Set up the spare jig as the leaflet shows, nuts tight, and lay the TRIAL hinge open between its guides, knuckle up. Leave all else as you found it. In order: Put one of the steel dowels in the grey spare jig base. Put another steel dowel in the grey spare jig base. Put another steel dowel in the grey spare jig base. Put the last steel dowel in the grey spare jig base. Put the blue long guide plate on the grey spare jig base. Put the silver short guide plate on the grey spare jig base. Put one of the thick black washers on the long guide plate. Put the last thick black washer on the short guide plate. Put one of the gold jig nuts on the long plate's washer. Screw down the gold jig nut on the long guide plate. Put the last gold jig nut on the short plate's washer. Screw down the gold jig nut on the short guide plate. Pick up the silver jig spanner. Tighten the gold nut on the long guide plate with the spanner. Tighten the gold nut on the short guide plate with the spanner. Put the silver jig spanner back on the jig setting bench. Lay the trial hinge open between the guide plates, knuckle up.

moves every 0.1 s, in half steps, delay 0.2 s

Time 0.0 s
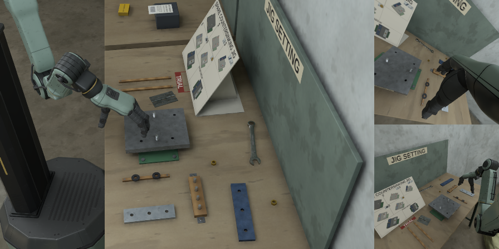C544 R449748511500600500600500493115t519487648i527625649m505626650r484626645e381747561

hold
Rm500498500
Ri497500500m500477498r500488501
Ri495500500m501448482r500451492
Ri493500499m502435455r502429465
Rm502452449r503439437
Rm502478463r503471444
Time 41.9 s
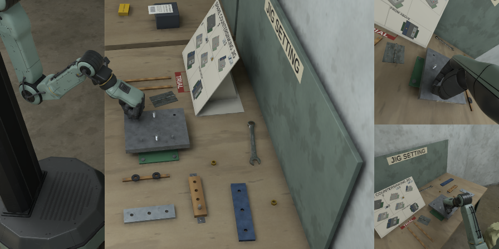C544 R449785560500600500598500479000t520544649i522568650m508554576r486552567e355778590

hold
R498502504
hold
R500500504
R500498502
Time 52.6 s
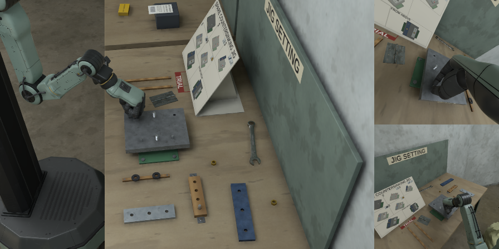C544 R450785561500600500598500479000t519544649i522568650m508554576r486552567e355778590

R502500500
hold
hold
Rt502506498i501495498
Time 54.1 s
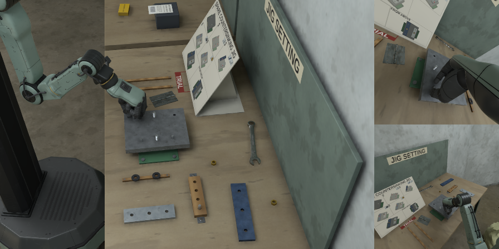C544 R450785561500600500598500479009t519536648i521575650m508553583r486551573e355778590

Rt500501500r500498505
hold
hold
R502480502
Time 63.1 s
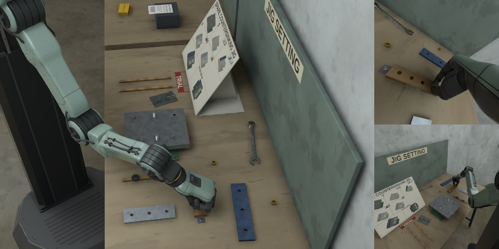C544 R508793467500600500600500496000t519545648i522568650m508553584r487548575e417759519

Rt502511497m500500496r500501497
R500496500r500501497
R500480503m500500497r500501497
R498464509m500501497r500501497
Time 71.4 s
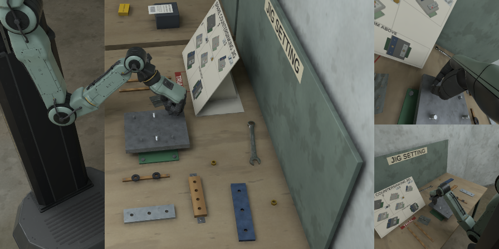C544 R486785565500600500598500479000t520545648i522568650m508554576r486552568e386777560

R500504500
R498504499
hold
R499502502
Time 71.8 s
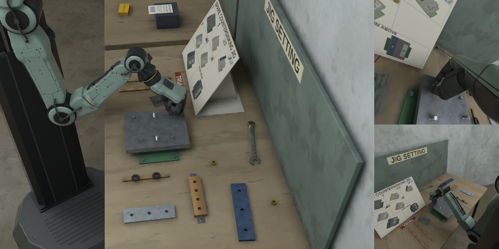C544 R486785565500600500598500479000t520544648i522568650m508554576r486552568e386777560

R502500501
hold
R502498501
R503496500
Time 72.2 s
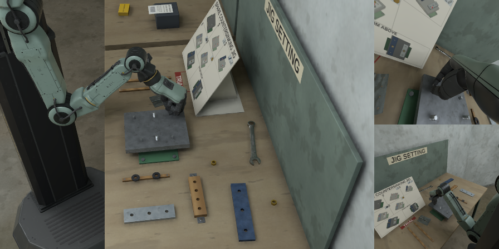C544 R487785566500600500598500479000t520544648i522568650m508554576r486552568e386777560

R503498500
R503502500
R503504500
R500504500
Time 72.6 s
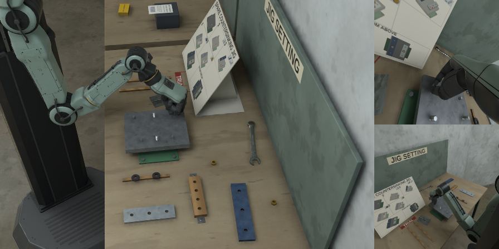C544 R487785566499600500598501479000t520544648i522568650m508554576r486552568e387777560

R500504500
R500506500
hold
hold
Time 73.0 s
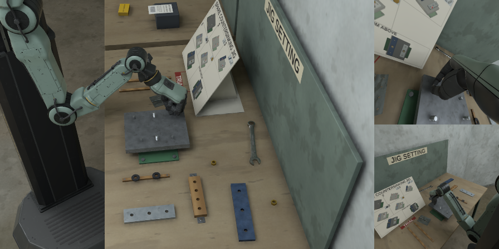C544 R487785566500600500598500479000t520544648i522568650m508554576r486552568e387777560

R500504500
R501500498
R504500495
R503500497
R501498498
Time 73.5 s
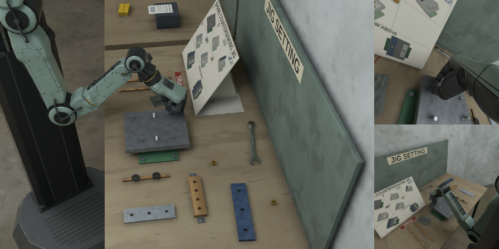C544 R487785565500600500598500479000t520544648i522568650m508554576r486552568e387777560

R501498498
R501500498
R498502499
R498504499
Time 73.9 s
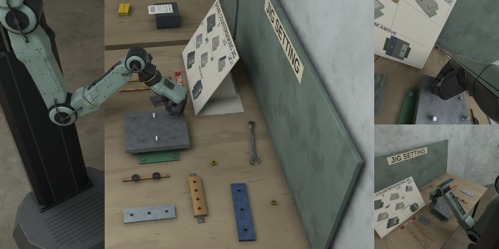C544 R487785565499600500598501479000t520544649i522567650m508554576r486552568e387777560

R500504500
R501504498
hold
R500502497
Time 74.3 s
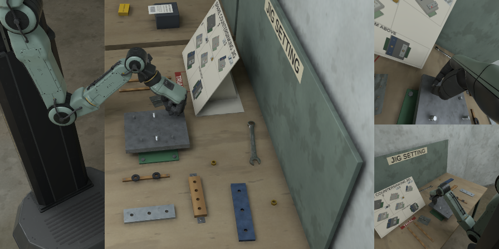C544 R487785565500600500598500479000t520544649i522567650m508554576r486552568e387777560

R500500497
R498502499
hold
R500504500
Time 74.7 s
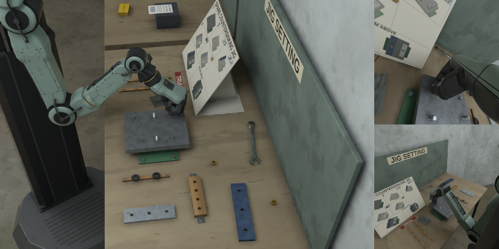C544 R487785565500600500598500479000t520544649i522567650m508554576r486552568e387777560

hold
R498504499
R497502497
hold
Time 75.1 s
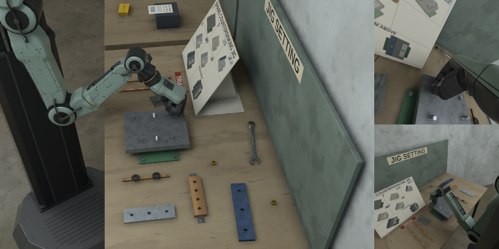C544 R487785565500600500598500479000t520544649i522567650m508554576r486552568e386777560

R496500499
R497498500
hold
R500502500
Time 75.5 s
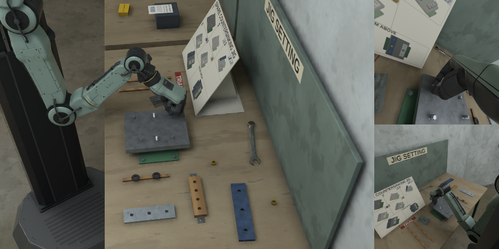C544 R486785565500600500598500479000t520544648i522568650m508554576r486552568e386777560

R500504500
hold
R500506500
R497504500
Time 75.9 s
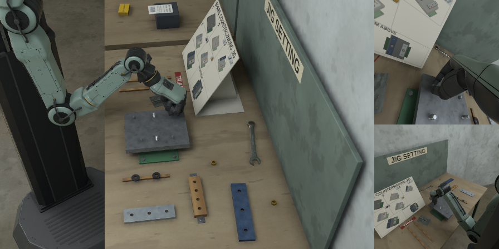C544 R486785565500600500598500479000t520544649i522568650m508554576r486552568e386777560

R497500503
R497502503
R499500504
R499498502
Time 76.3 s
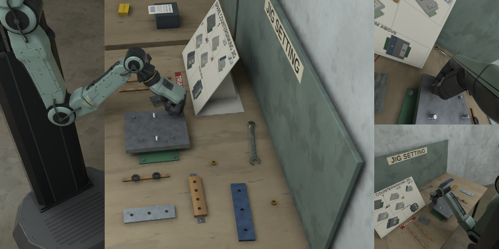C544 R486785565500600500598500479000t520544648i522568650m508554576r486552568e386777560

hold
R500502500
hold
R498504499
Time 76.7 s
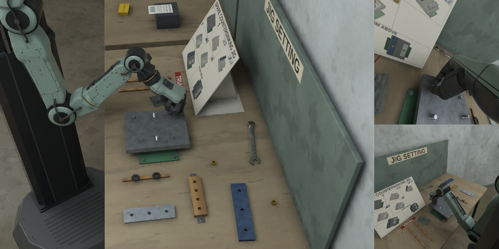C544 R486785565500600500598500479000t520545648i522568650m508554576r486552568e386777560

R499506502
R499504502
R499502502
R500500503
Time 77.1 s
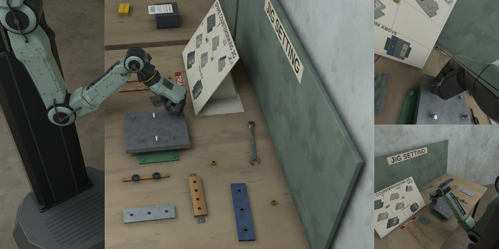C544 R486785565500600500598500479000t520545648i522568650m508554576r486552568e386777560

hold
R502502501
hold
R500504500
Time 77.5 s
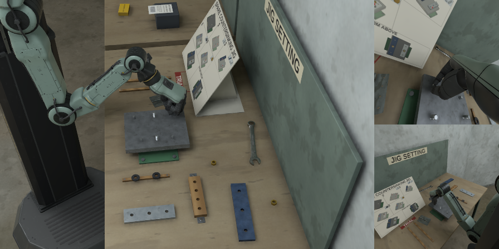C544 R486785566500600500598500479000t520545648i522568650m508554576r486552568e386777560

hold
R502502504
R505502504
R504500501
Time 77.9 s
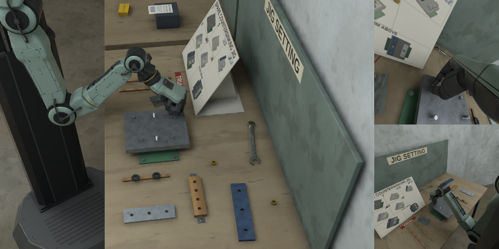C544 R486785566500600500598500479000t520545648i522568650m508554576r486552568e386777560

R502498501
R502498501
R503500500
hold
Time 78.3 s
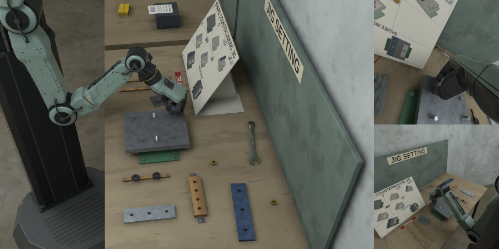C544 R487785566499600500598501479000t519545648i522568650m508554576r486552568e387777560

R500502500
R500504500
hold
R503502500
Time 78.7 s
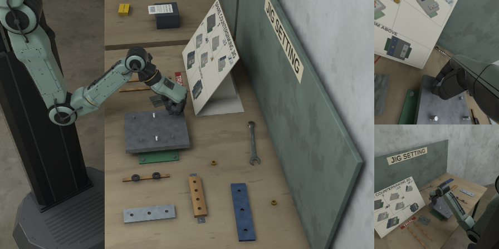C544 R487785566500600500598500479000t519544648i522568650m508554576r486552568e387777560

R506500499
R504500498
R500500497
R498502499
hold
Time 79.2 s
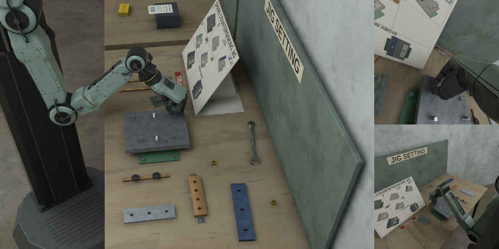C544 R487785566499600500598501479000t519544649i522567650m508554576r486552568e387777560

R500504500
hold
R503502500
R505502497
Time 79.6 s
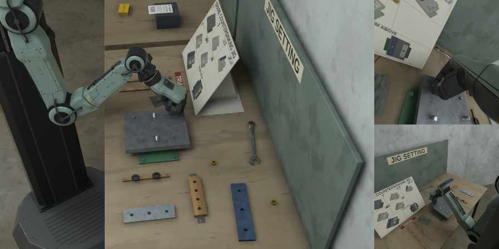C544 R487785566500600500598500479000t519544649i522567650m508554576r486552568e387777560

R505500497
R503498497
R503498497
R501500498
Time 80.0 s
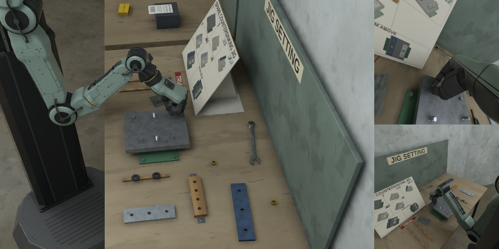C544 R487785565499600500598501479000t519544649i522567650m508554576r486552568e387777560

hold
R501502498t504512496i501491497
R501504498
hold
